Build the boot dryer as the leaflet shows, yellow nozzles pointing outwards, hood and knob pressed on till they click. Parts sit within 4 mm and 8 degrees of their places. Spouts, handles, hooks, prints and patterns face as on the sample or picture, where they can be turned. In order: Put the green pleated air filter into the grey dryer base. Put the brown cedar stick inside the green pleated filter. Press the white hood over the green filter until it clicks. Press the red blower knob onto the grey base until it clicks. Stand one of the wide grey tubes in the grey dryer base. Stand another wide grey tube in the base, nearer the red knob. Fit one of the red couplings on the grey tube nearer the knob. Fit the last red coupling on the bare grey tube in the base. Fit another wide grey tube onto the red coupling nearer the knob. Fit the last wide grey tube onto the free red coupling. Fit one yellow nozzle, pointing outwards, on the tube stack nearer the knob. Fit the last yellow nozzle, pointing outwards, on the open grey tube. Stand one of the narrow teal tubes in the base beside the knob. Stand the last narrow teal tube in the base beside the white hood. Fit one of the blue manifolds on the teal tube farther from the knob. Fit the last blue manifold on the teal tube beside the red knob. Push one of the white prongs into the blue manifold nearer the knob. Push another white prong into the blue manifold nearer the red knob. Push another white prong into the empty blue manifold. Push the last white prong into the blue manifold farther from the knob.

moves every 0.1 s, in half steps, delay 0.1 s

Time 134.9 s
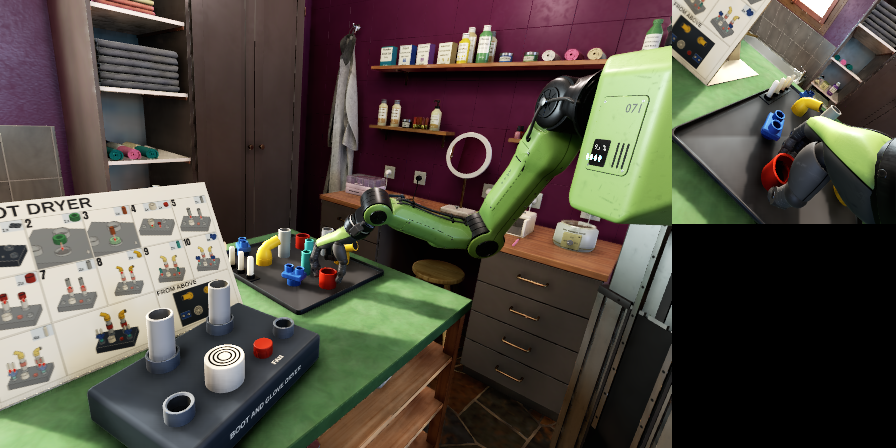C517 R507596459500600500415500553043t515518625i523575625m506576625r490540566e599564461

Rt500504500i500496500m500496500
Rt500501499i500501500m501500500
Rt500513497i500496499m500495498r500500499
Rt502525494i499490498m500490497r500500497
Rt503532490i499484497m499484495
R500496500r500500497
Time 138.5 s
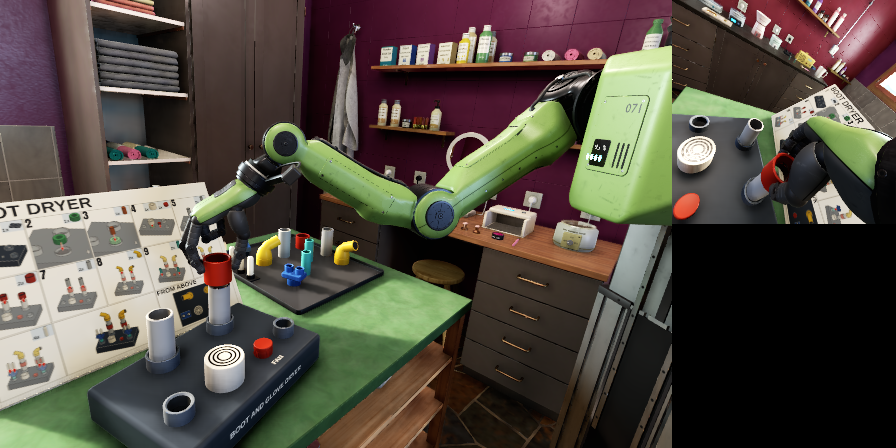C517 R460560387500600500405500468036t516522624i523573625m505572625r490543556e549537410

hold
R502500501498502499500
R502504501498504499500
R502508501
R500510500
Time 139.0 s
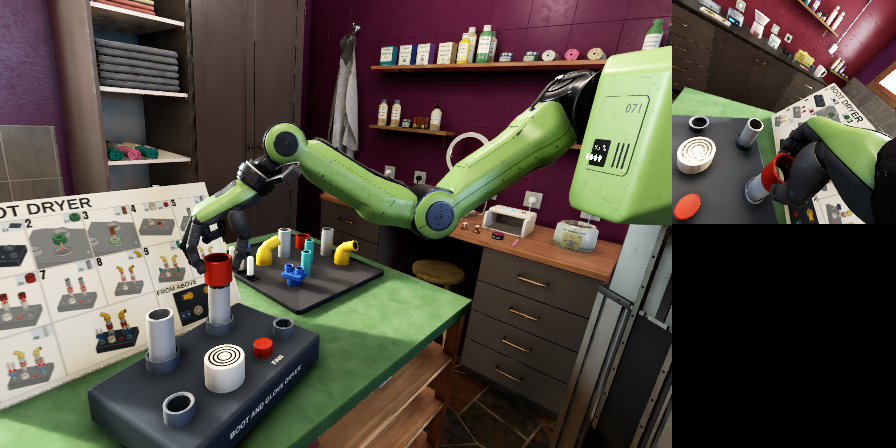C517 R461560387500600499405500470036t515522624i523573625m505573625r490543556e549538410

R501510498
R501510498
R501510498
R500512500
R500514500
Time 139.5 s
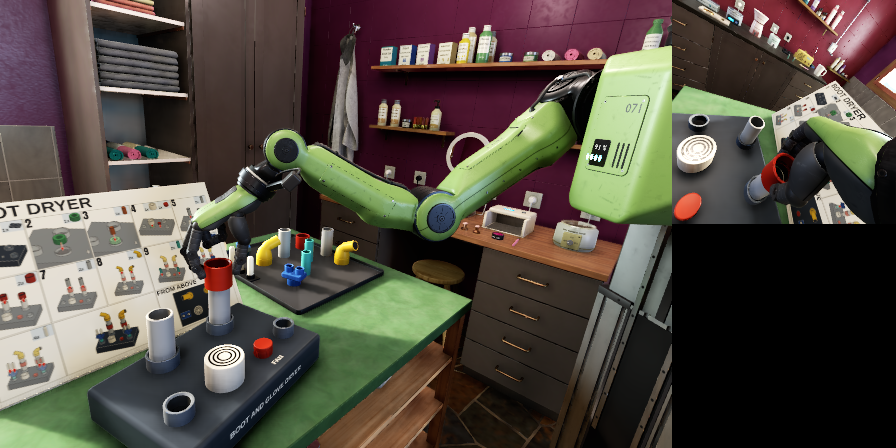C517 R461562387500600499405500470036t515522624i523573625m505572625r490543556e550539410

R500516500
R500518500
R502520501
R502522501
R502522501
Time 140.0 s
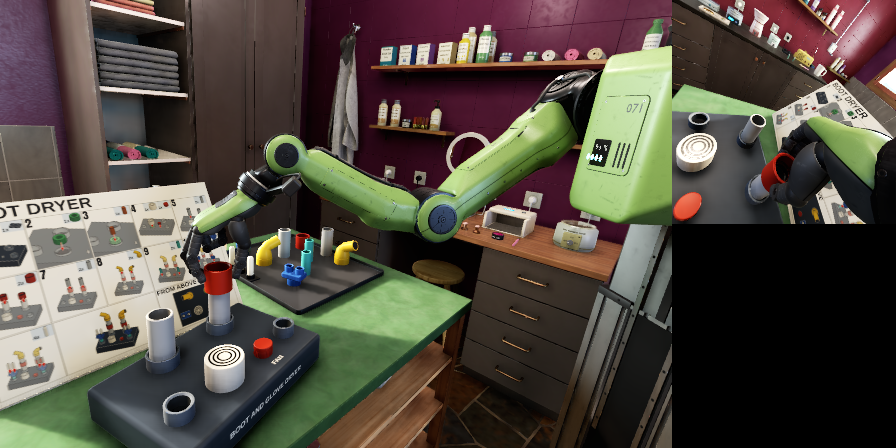C517 R461564387499600499405499470036t515522624i523573625m505572625r490543556e551539410

R500522500
R500522500
R502524501
R502522501
R502524501
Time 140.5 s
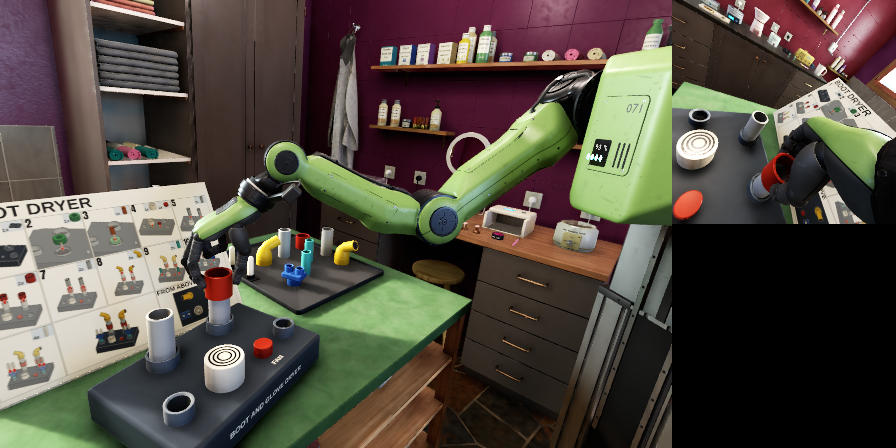C517 R461566387499600499405499470036t515522624i523573625m505572625r490543556e551540410

hold
R502520501
R502516501
R500512500t504531490
R500508500
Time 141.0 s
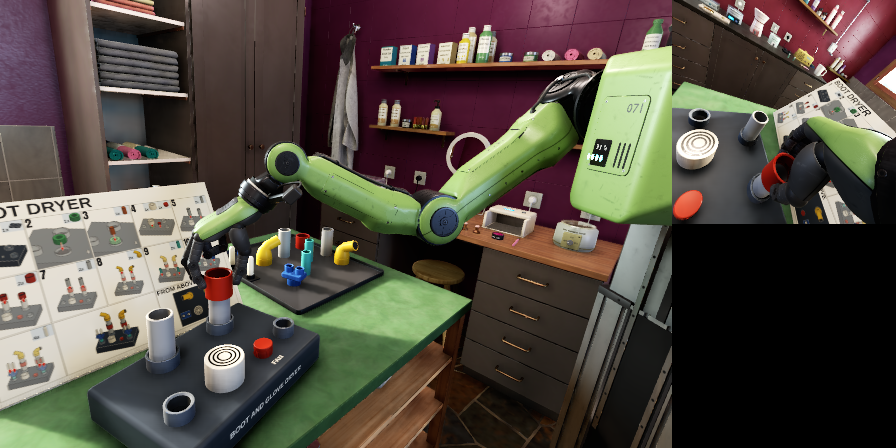C517 R461567387499600499405499470036t515522624i523573625m505572625r490543556e551540410

R500504500
R500502500
hold
hold
R502502501t501516496i499491498m500492498
R500500500t499500500i500499500m500499500
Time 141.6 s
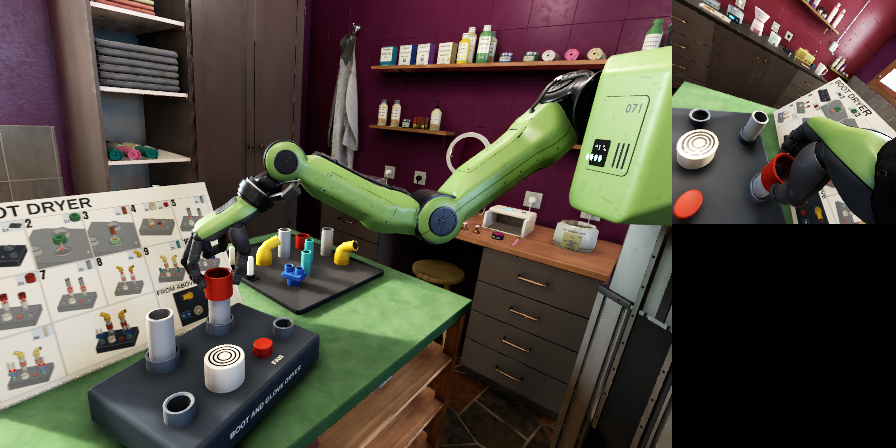C517 R461566387500600499405500470036t515521624i523573625m505572625r490543556e551540410

R500500500t500499500i500502500m500501500
Rt500498500i500503500m500503500
Rt500497500i500504500m500504500
Rt500492500i500508500m500508500r500499502
Rt500493500i500506500r500499505
Rt500496500i500503500m501504500r500497506
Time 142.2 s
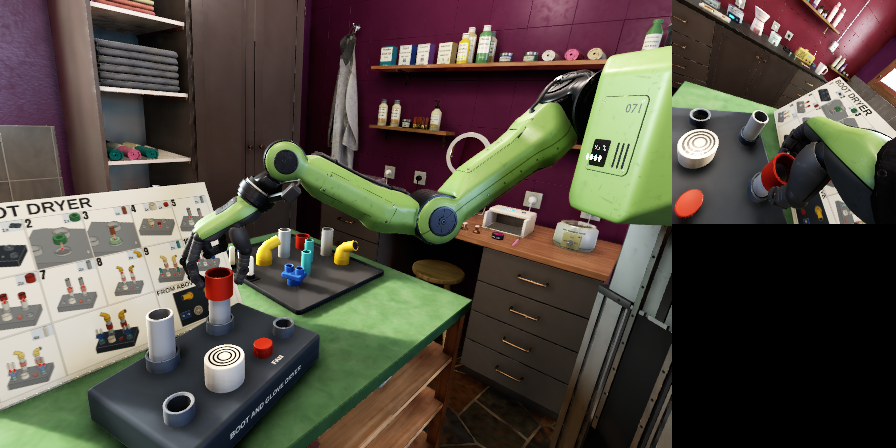C517 R461566387500600499405500470047t515516624i523578625m505578625r490542556e551540410

R500496500t500497500i500502500m501503500r500498506
R500478500i500502500r500499505
R500458504
R497448523500506500500r500501502
R493452550501514498500r500500501
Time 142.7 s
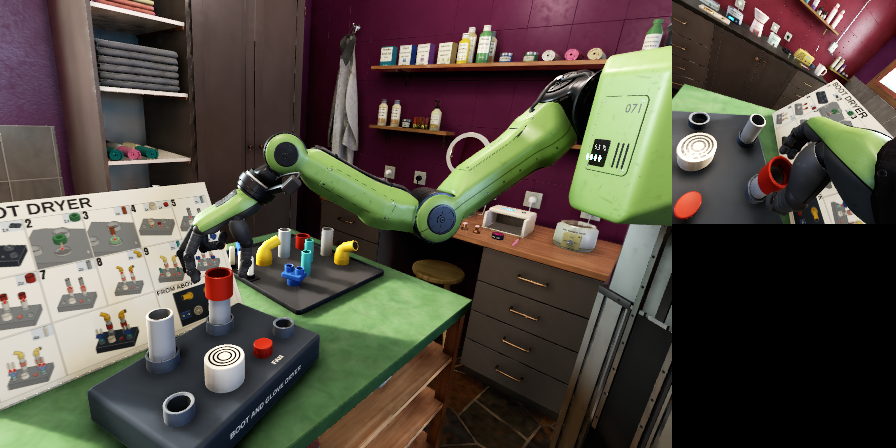C517 R461562387500600499405500470058t515510624i523583625m506583625r490540565e550539410

R490468580501522498500r500500501
R491486600501528498500
R494498608500532500500
R495500609500534500500
R499502611501534498500
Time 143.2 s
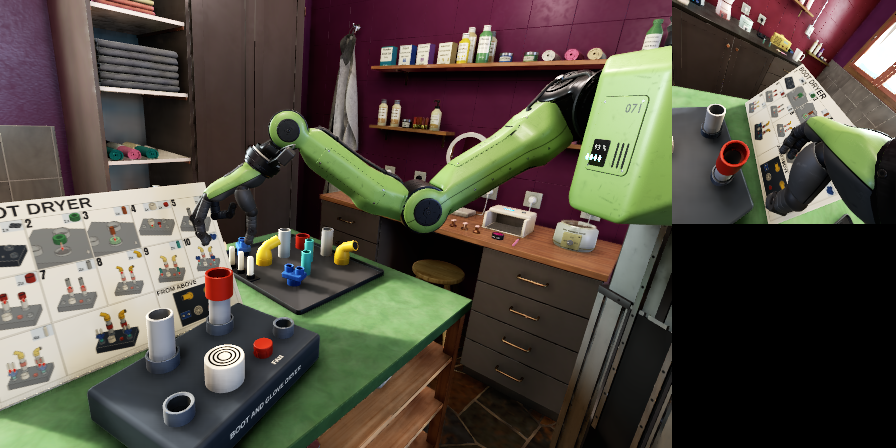C517 R459555407501600499400501490058t515510624i523583625m506583625r490540566e548538421

R502504610501534498500
R503506611500534500500
R506510610500534500500
R509512609500534500500
R511512610501534498500
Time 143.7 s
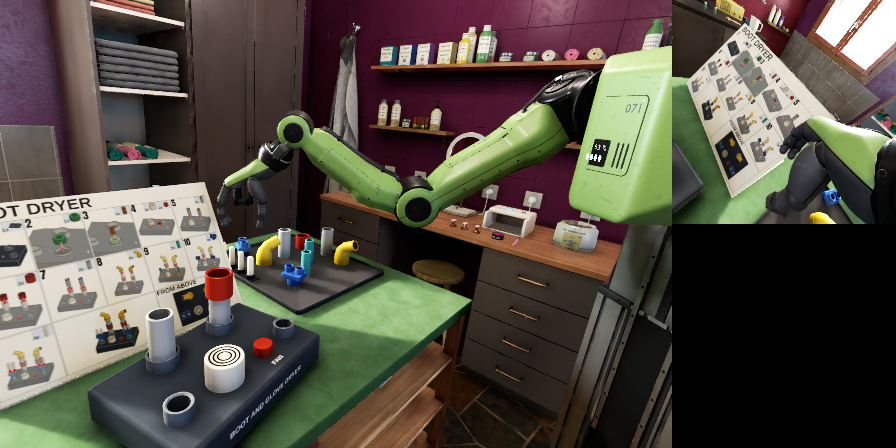C517 R460556436501600499402501522058t515510624i523583625m506583625r490540566e549540437

R513514609501534498500
R516518608500534500500
R519520607502534501500
R520520608502534501500
R523520607500536500500
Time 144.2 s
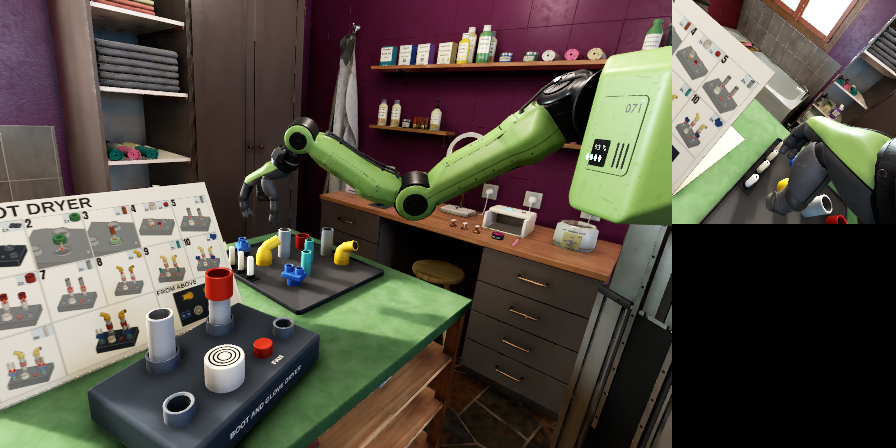C517 R463561464501600499414502551058t515510624i523583625m506583625r490540566e552539452

R527522604500536500500
R529526604500534500500
R532528603503534499500
R536530600502534501500
R537530596502534501500
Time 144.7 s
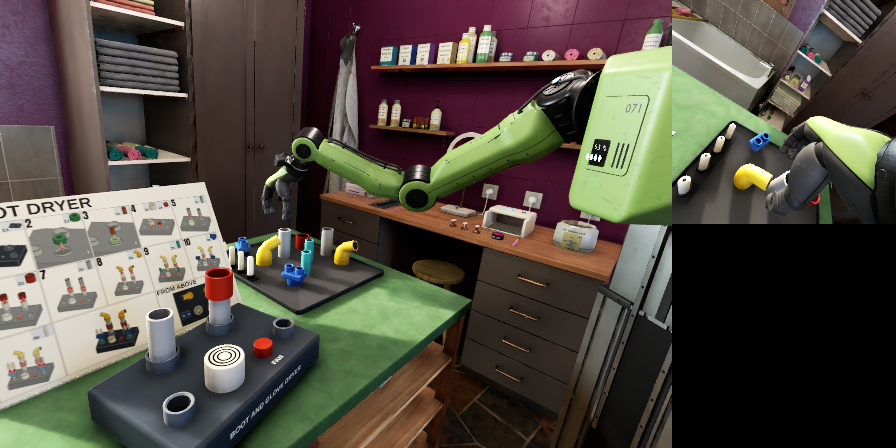C517 R470567492501600499435502576058t515510624i523583625m506583625r490540566e557537465

R540532595502532501500
R542536592502532501500
R542538583500530500500
R539538570500524500500
R533538552502516501500
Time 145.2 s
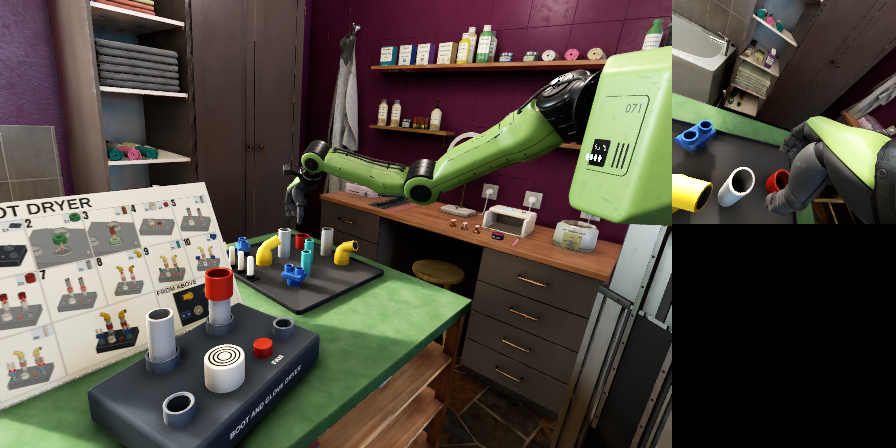C517 R480576516500600499460501592058t515510624i523583625m506584625r490540566e562535474

R523540531502508501500
R513536515
R505530504500498500500
R501518498
R501506498
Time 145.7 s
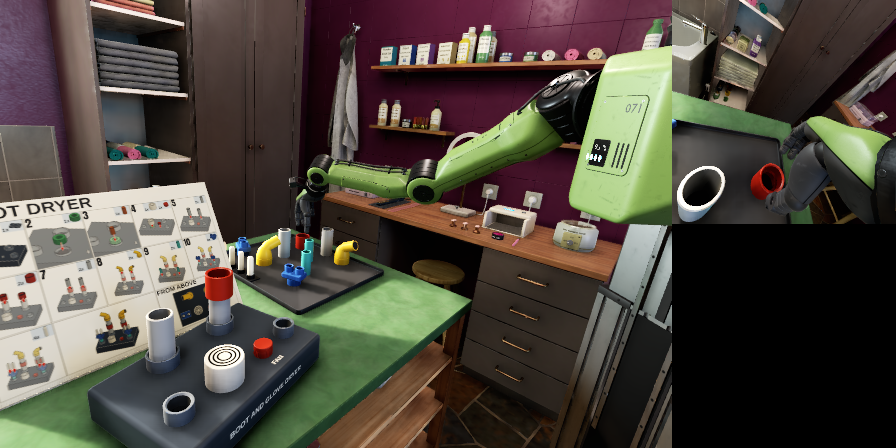C517 R485586524500600500467500594058t515510624i523583625m506584625r490540566e564536476

hold
hold
R500514500500496500500
R498530499500492500500
R498536499500492500500
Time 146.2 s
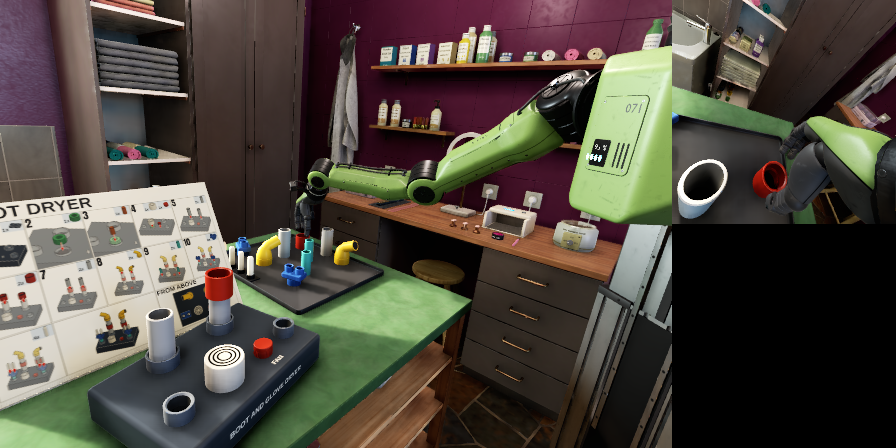C517 R485589524500600500464500593058t515510624i523583625m506584625r490540566e565536476

R498532499500494500500
R501524498500494500500
R501518498
hold
hold
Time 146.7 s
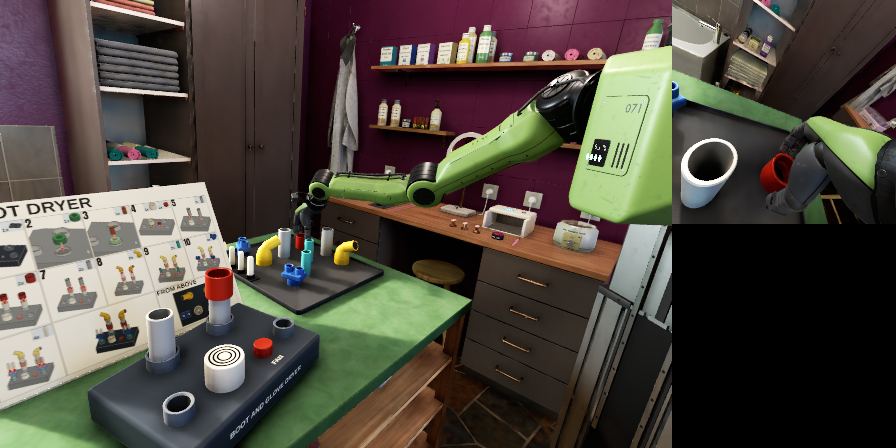C517 R485596524500600500460500592058t515510624i523583625m506584625r490540566e564537474

hold
R500500500t500505500i500495500m500495500
R500502500
Rt500505500i500495500m500495500
Rt500504500i500495500m500495500
Rt500504500i500495500m500495500
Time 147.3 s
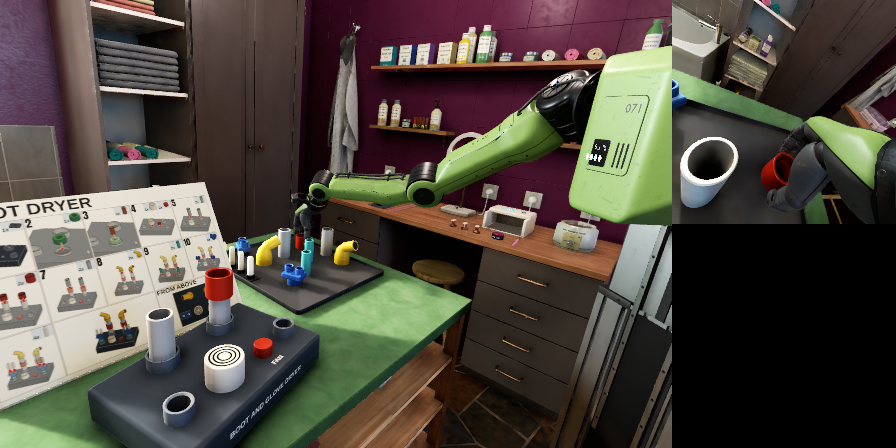C517 R485596524500600500460500592048t515515624i523578625m506578625r490540566e564537474

Rt500504500i500496500m500495500
Rt500504500i500496500m500495500
Rt500504500i500496500m500495500
Rt500499500i500496500m500501500
Rt500506499i500498500m500498499
Rt501519496i499493499m500492498r500500498
